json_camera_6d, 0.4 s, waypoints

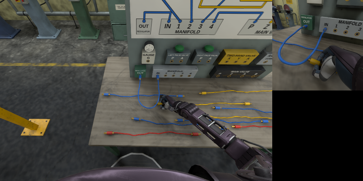R 143 84 723, -57 41 71, 5 -84 53, 3, tips 14 27 90, 15 49 92, 6 37 56, -8 34 51, -17 33 46. Base. Head 2 56. Camera 1446, 0 -56 -83
{"arm": {"position": [0.143, 0.084, 0.723], "rotation": [-0.818, -0.341, -0.463, 0.051, -0.844, 0.533], "gripper": 0.003, "thumb": [0.014, 0.027, 0.090], "index": [0.015, 0.049, 0.092], "middle": [0.006, 0.037, 0.056], "ring": [-0.008, 0.034, 0.051], "little": [-0.017, 0.033, 0.046]}, "base": [0.000, 0.000, 0.000], "head": [0.027, 0.978]}

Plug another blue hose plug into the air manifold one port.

{"arm": {"position": [0.131, 0.066, 0.694], "rotation": [-0.818, -0.342, -0.463, 0.051, -0.845, 0.533], "gripper": 0.000, "thumb": [0.018, 0.051, 0.074], "index": [0.021, 0.025, 0.074], "middle": [0.006, 0.037, 0.053], "ring": [-0.008, 0.034, 0.049], "little": [-0.017, 0.033, 0.044]}, "base": [0.000, 0.000, 0.000], "head": [0.027, 0.978]}
